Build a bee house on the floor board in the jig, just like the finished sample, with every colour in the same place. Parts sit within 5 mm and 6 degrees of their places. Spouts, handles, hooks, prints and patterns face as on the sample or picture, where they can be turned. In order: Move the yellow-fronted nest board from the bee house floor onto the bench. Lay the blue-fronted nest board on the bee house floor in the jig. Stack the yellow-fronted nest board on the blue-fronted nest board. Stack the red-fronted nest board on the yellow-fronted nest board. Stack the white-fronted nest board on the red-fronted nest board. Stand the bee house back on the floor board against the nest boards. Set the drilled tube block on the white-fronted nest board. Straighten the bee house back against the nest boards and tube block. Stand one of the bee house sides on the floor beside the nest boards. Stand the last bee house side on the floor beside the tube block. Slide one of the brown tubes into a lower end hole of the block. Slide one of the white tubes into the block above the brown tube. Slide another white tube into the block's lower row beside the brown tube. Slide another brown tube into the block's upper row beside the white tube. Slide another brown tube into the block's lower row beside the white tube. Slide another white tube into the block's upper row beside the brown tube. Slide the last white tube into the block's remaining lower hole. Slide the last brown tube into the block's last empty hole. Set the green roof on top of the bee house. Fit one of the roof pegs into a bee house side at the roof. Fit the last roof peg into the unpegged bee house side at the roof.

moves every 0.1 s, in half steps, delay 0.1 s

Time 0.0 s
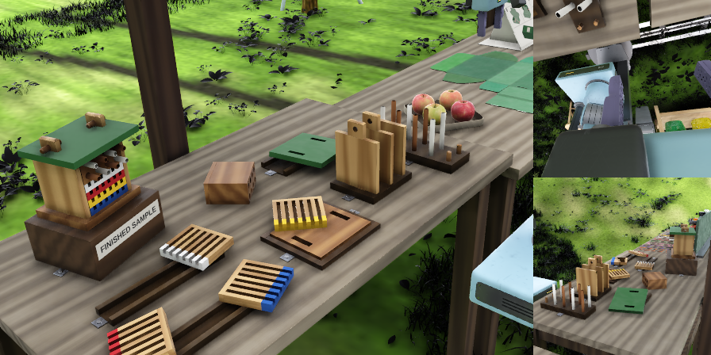C528 R623614630501600500570499571072e642560550

hold
B500505500
B500517500
B500532500
B500545500
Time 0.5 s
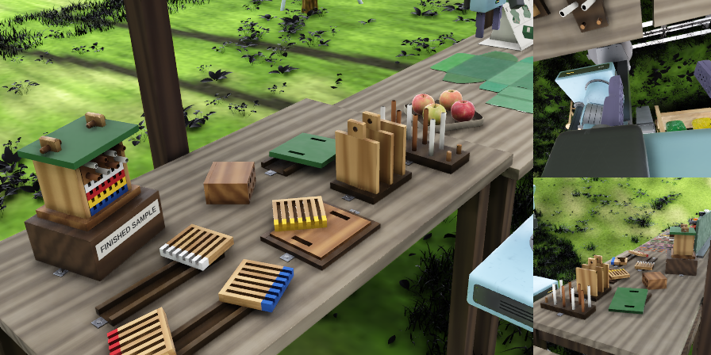C528 R620615627501600500571499571072e640560548

B500551500
B500550500
B500542500
B500530500
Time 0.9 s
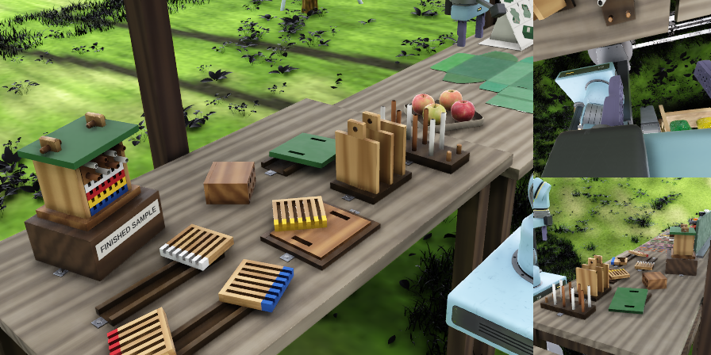C528 R603614610501600501570499571072e622560530

B500514500
hold
hold
hold
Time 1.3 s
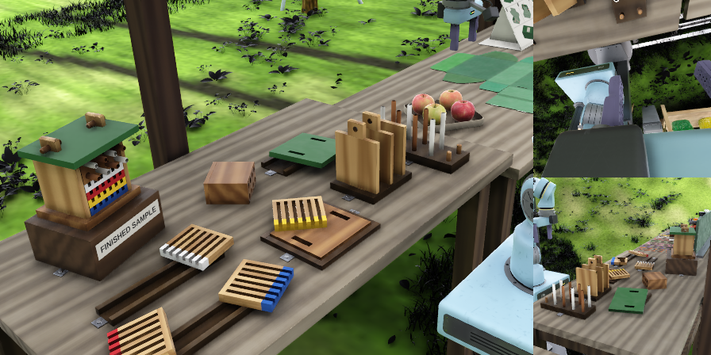C528 R601614607501600500570499571072e620560527

hold
hold
R487504494500498498460
R472510485499494496460
R446520472497488493460
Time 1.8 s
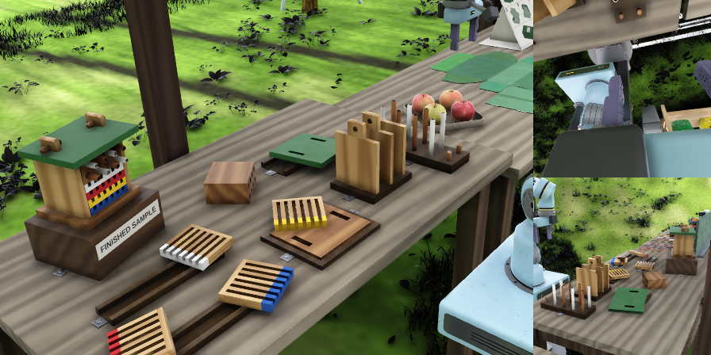C528 R600615607501600500570499571072e620560527

R427528461495484491460
R414530455495482491470
R410530454495482491500
R410530456497484491500
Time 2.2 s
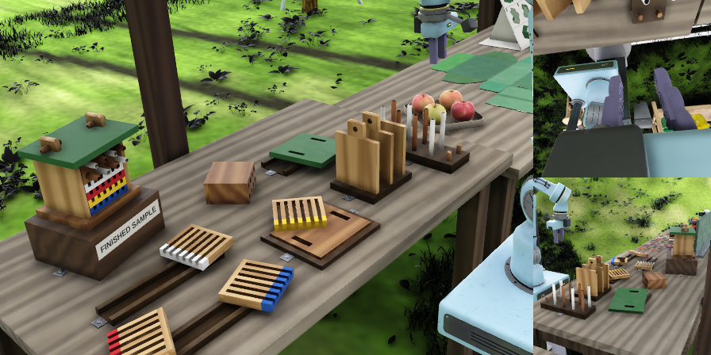C528 R582621598508600498560497580032e615560527

R408530454497484491500
R408530454495484491500
R410530456495486493500
R408534454495486493500
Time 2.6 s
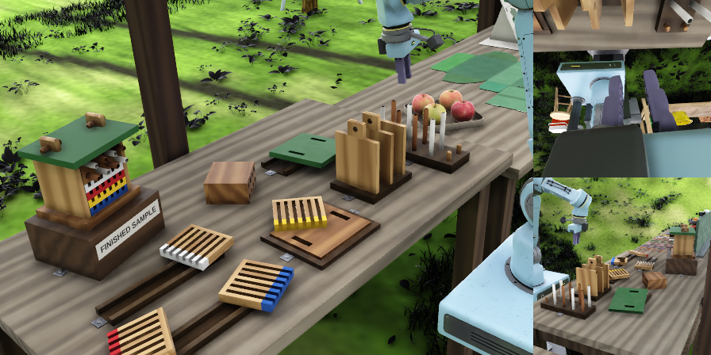C528 R565627590514599497551495586022e610561530

R410536454497484491500
R412540457497484491500
R414546457497484491500
R416552459495484493500
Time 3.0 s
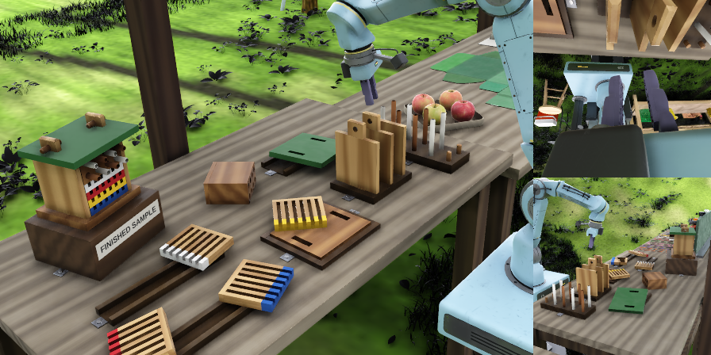C528 R545635580521598496541495591022e598565535

R419558464495482491500
R422562468495482491500
R424566471495480491500
R425572475494478489500
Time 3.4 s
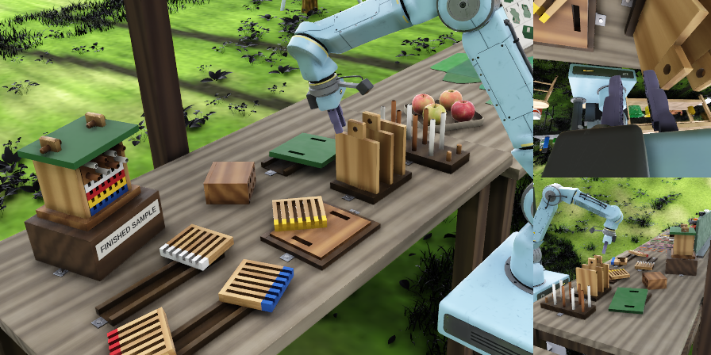C528 R527647572528596497528495596022e583573541

R428574480494476487500
R432576482494474487500
R436576483494474487500
R447570489496478489500
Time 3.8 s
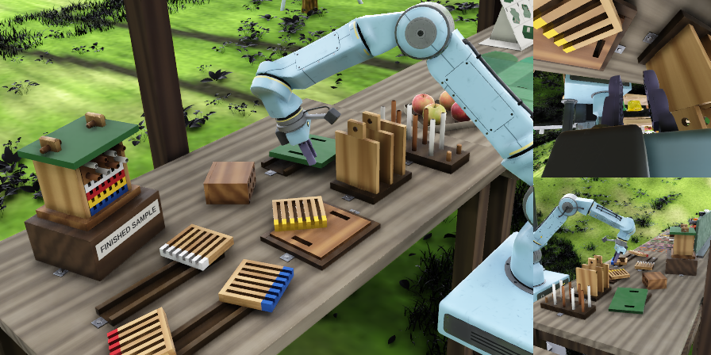C528 R509665566539592499507498600022e560591545

R463562494497484493500
R482542497498492498500
R494524499
R498510500500500500500
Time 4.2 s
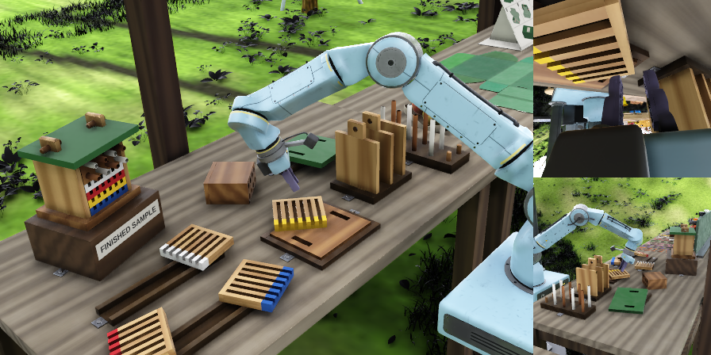C528 R502677565544590501497500600022e553599546

hold
hold
hold
hold
R500504500
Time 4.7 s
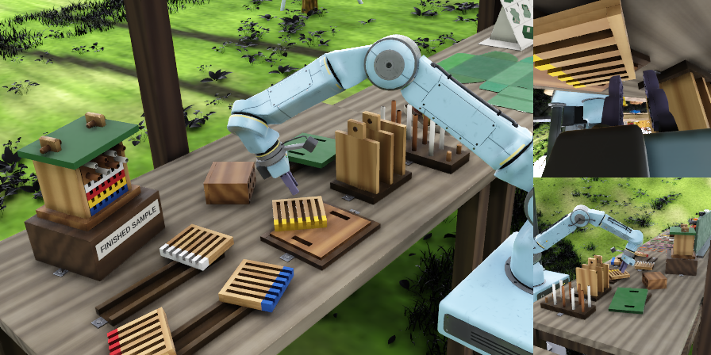C528 R502678565544590501497500600022e553600546

R500508502
R498516502500498498500
R497520504
R498520502
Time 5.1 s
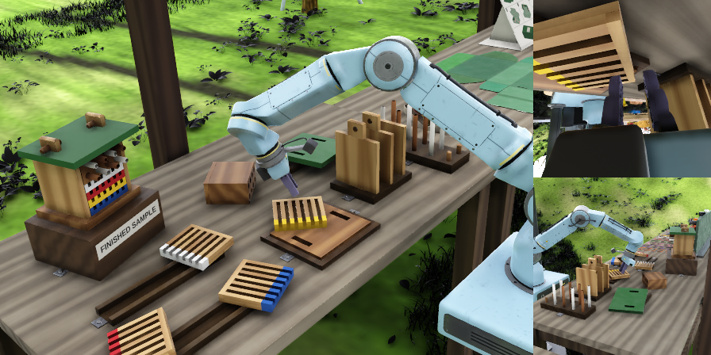C528 R502680565544590501497500600022e552601546

R500516502
R500512500
R500508500
hold
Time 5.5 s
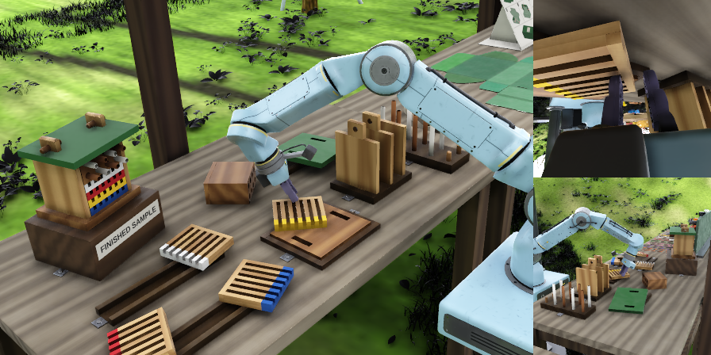C528 R501683565545590502496500600022e551603547

hold
R500500500500500500478
hold
hold
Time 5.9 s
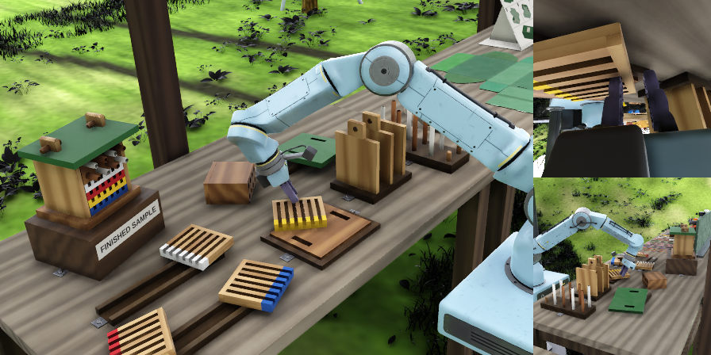C528 R501684565544590502496500600021e551603547

hold
hold
hold
hold
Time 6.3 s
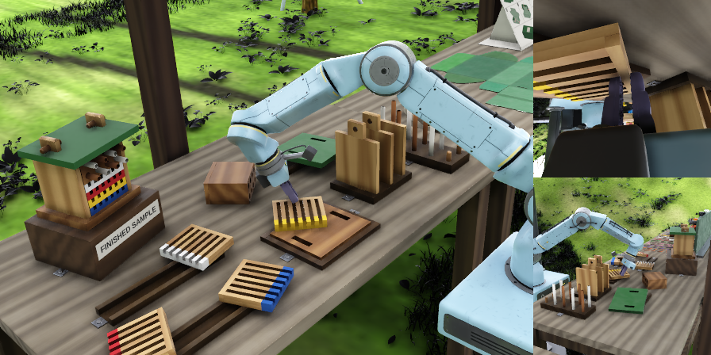C528 R501684565544590502496500600009e551603547

hold
R500492500
R500484500
R497472504500494500500
R496464510500488500500
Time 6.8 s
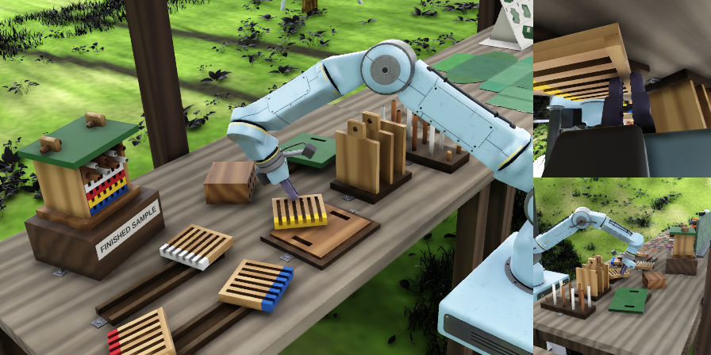C528 R501681566544590502496500600009e551602547

R493466519500478500500
R491476531500470500500
R486486544500464502500
R485494552500464502500
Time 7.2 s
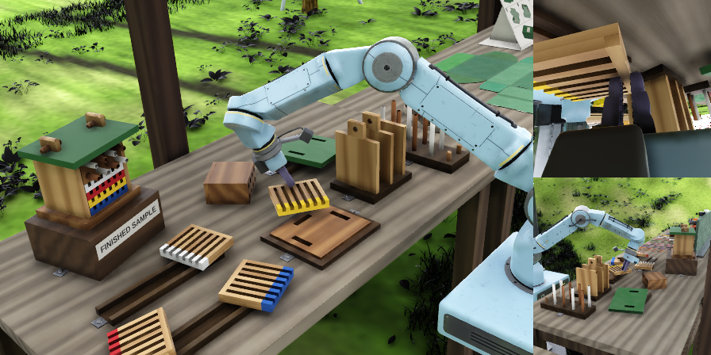C528 R500675571543590510478500597009e552600546

R484500560500462502500
R483508566500462502500
R485518566500464502500
R487528563500466502500
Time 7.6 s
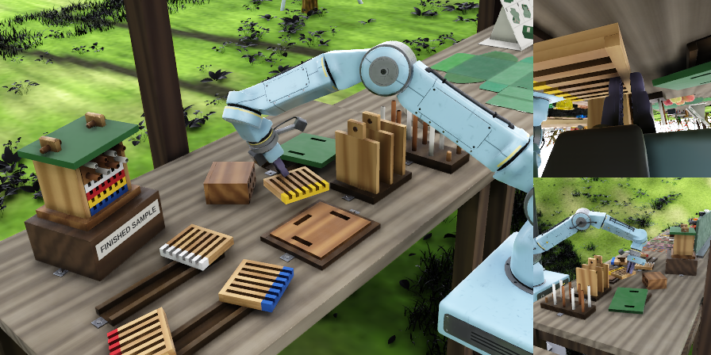C528 R496676584538590521451500587009e551603549

R492532549500472502500
R496532534500482502500
R497524518502490500500e501514516
R499514506
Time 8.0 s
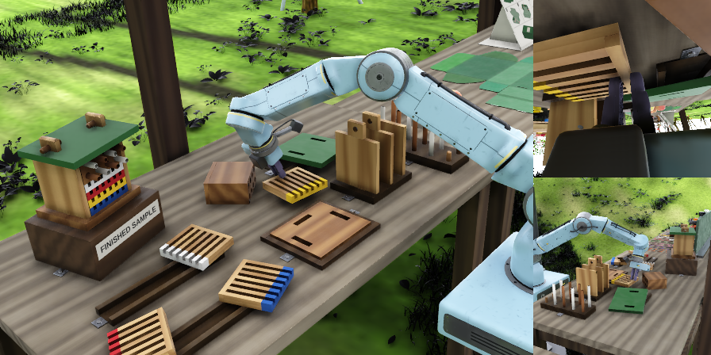C528 R495682594533590528436500577009e551608554

R500506500500500500500
R500502498
hold
hold
R500502500
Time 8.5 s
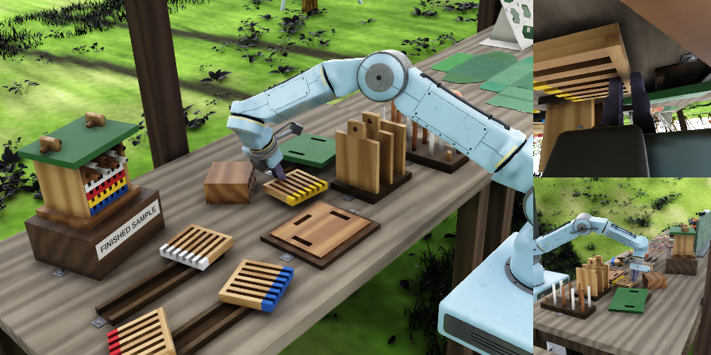C528 R494684594533590528436499577009e551609555

R500506500
R500510500
R500514500
R500514500
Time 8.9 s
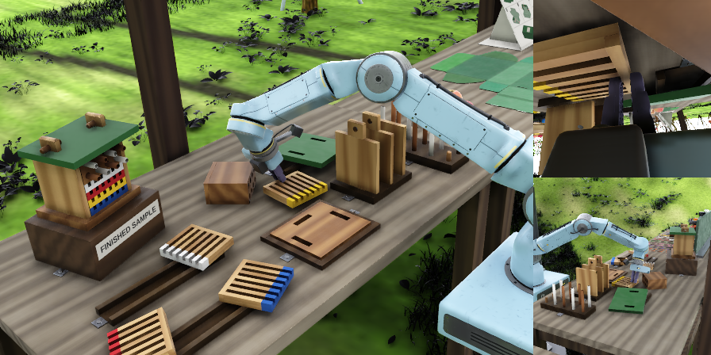C528 R494685594533590528436499577009e550610555

R500512500
R500508500
hold
hold
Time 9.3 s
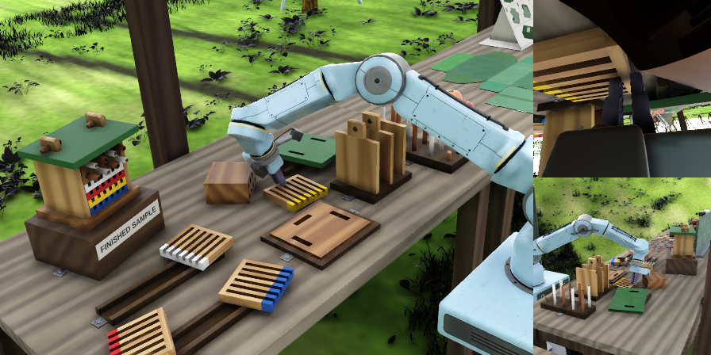C528 R494688594533590528436499577009e550611556

hold
hold
R500500500500500500510
R500500500500500500504
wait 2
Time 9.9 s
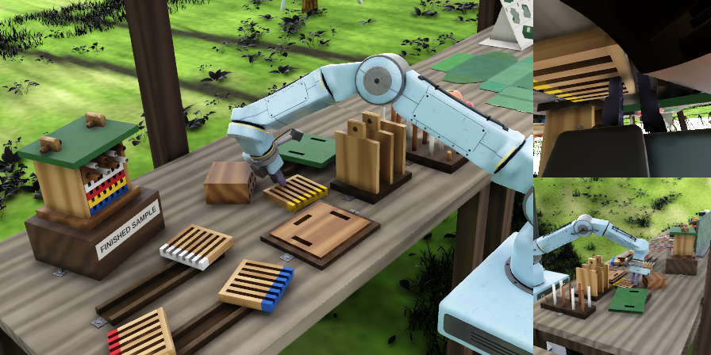C528 R494688594533590528436499577013e550611556

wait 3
R500494500
R500488498
R500472490
R496460477500498500509
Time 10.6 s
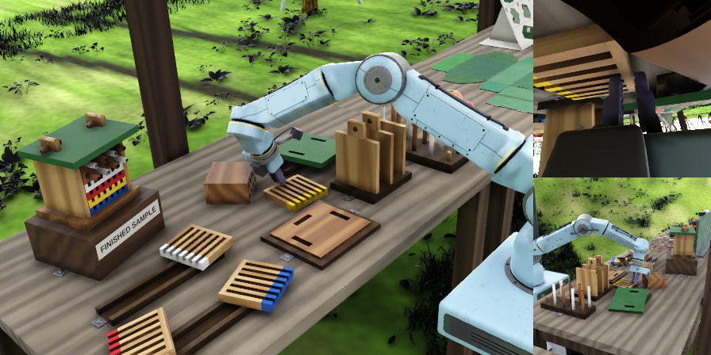C528 R495687594533590528436499577013e550610555

R488456449502492498500
R480462426502490498500
R475472408503488496500
R472480402503488496500
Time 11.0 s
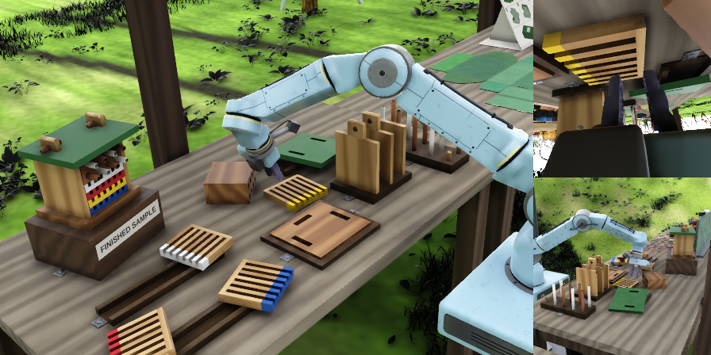C528 R492678584532590531432499574022e550604548

R471486398505486497500
R471490396505486497500
R473494396505486497500
R475496398505486497500
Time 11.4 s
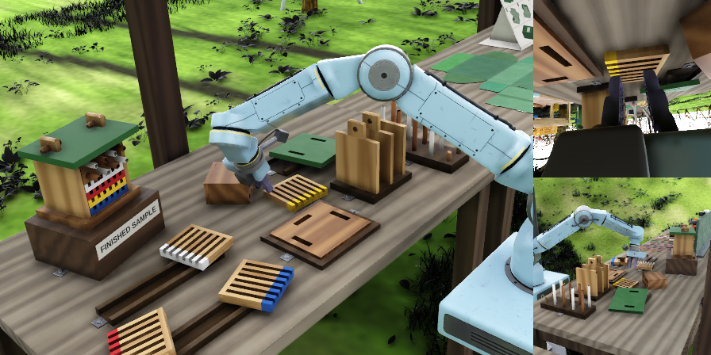C528 R485674559530588537424499565022e546601532

R475494394503486496500e481506446
R475496396503486496500
R475498396505484497500
R475498394505484497500
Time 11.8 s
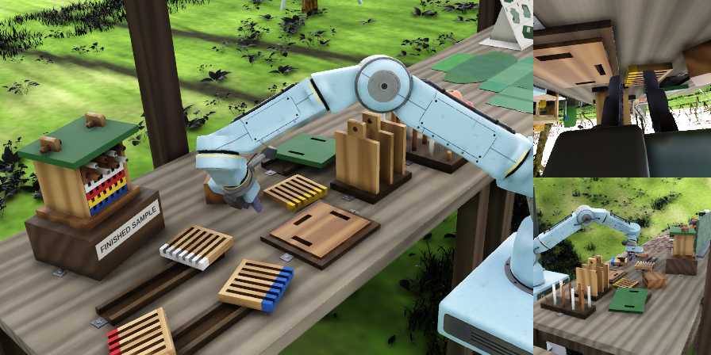C528 R480673539529586542418499558022e543602523

R477500395505484497500
R479502399505486497500
R477502399505486497500
R478506403503486496500
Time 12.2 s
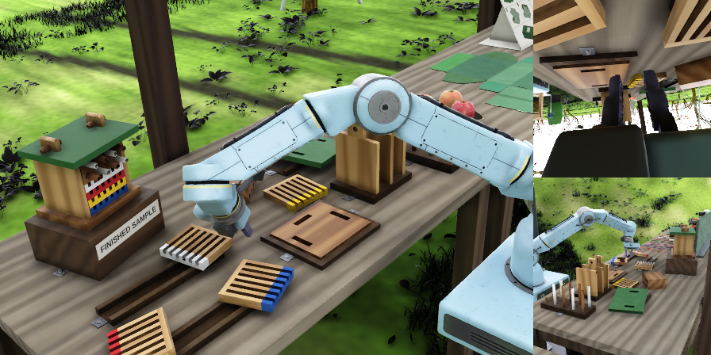C528 R474673513525583549411499546022e537608504

R483514422503488496500
R487522445502492498500
R493522470
R498516487500498500500
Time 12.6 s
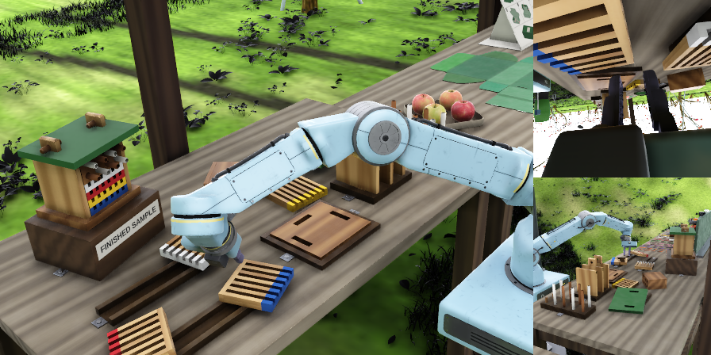C528 R471676498523582553408500540022e535614495

R498508498
R498504500
hold
hold
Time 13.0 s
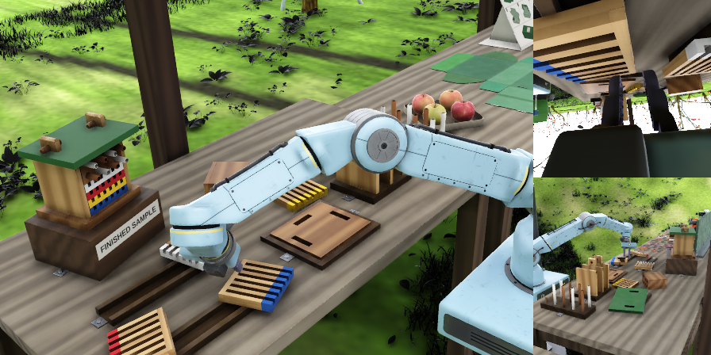C528 R470678497522582553408500539022e534616494

hold
R500504500
R498508500502500498500
R496516501
R494520499
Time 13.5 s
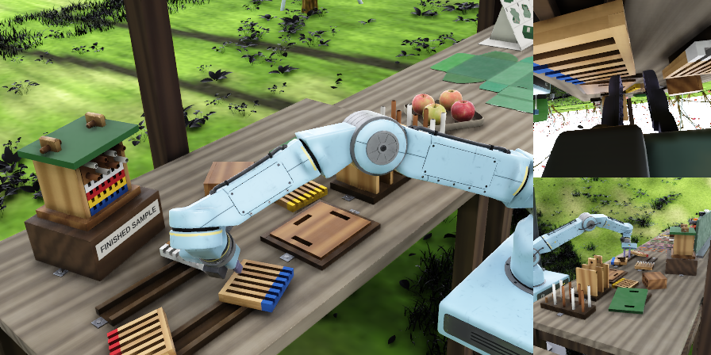C528 R470680497523581554408500539022e534617493

R496520501
R498516500
R500510500
R500506500
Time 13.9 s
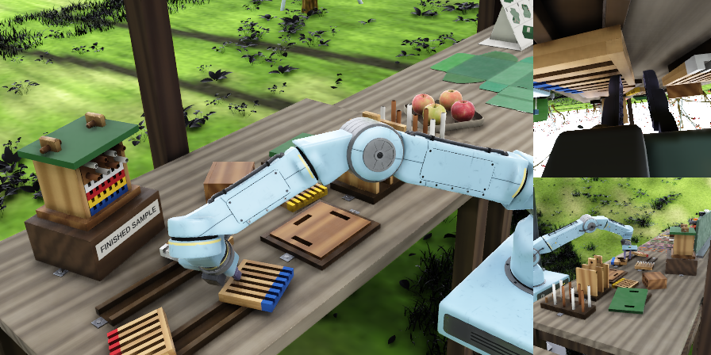C528 R469683497523581554408500539022e533619493

hold
R500502500
R500502500500500500478
hold
hold
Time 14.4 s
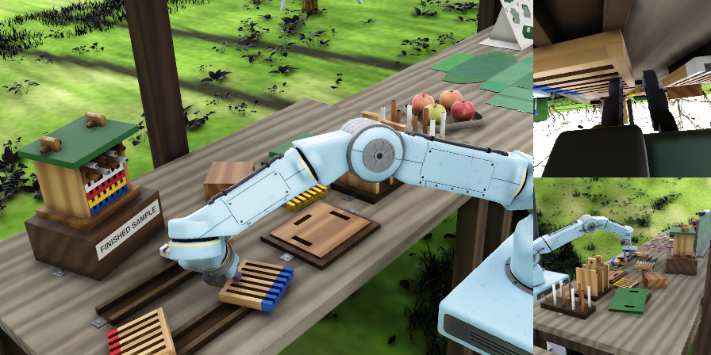C528 R469684497523581554408500539018e533620493

hold
hold
hold
hold
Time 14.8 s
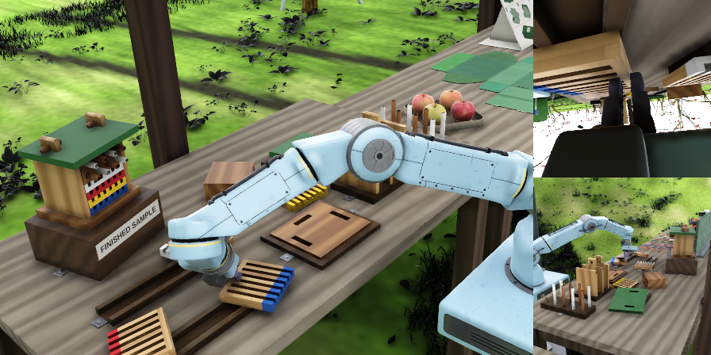C528 R469684497523581554408500539009e533620493

hold
R500494500
R502486500
R507470505500502500500
R518462513500506500500e511468516
R538460529500512500500e521448534
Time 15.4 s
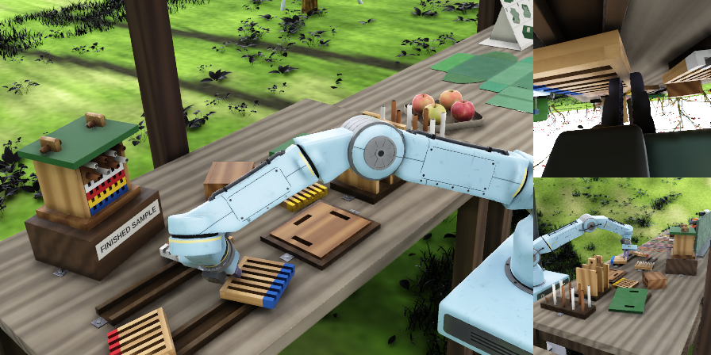C528 R470681497523581554408500539009e533618493

R557468544500516500500e530432548
R572480555500518500500e537428557
R577492562500516500500
R578500566498516498500
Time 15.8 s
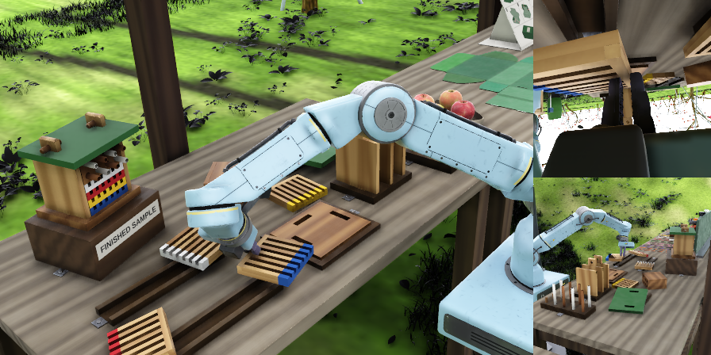C528 R481674506528581551413499549009e540604503

R580502568498516500500
R577502570500516500500
R573502571500516500500
R569504573500518500500
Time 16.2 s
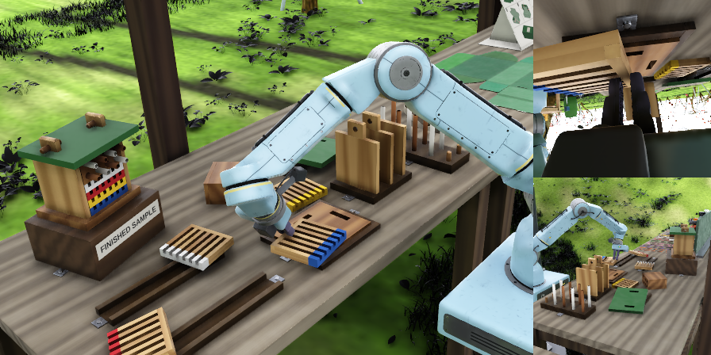C528 R498675521534582547419500559009e550592515

R562504574498518500500
R550506565498514500500
R532510552500510500500
R517512533500506498500
